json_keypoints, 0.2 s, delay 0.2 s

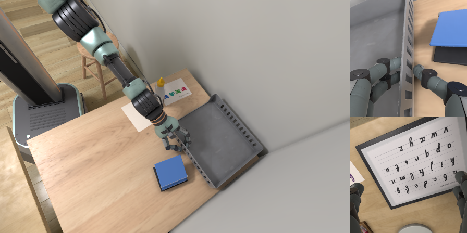R 544 -237 147, 0 0 -100, 0 100 0, 126, tips 0 -75 146, 12 74 147, -12 74 147. L 611 666 41, 60 47 -65, 26 -88 -40, 12, tips 0 15 145, 12 -15 146, -12 -14 146. Camera 764 474 732, -36 26 -89, 32 94 15
{"right": {"points": [544.3, -236.6, 267.5, 544.1, -309.9, 147.6, 544.1, -163.8, 147.3], "thumb": [0.0, -74.9, 145.6], "index": [11.5, 73.6, 146.7], "middle": [-11.5, 73.6, 146.7]}, "left": {"points": [539.0, 609.1, 118.5, 615.1, 651.4, 34.4, 606.8, 679.8, 47.4], "thumb": [0.0, 14.8, 145.1], "index": [11.5, -14.9, 146.5], "middle": [-11.5, -14.3, 146.3]}}

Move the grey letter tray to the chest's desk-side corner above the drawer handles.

{"right": {"points": [544.2, -236.7, 267.4, 544.1, -309.9, 147.5, 544.0, -163.8, 147.3]}, "left": {"points": [540.8, 603.1, 112.7, 614.0, 655.6, 32.5, 608.0, 676.0, 44.0], "thumb": [0.0, 8.4, 145.1], "index": [11.5, -16.9, 146.5], "middle": [-11.5, -8.0, 146.4]}}
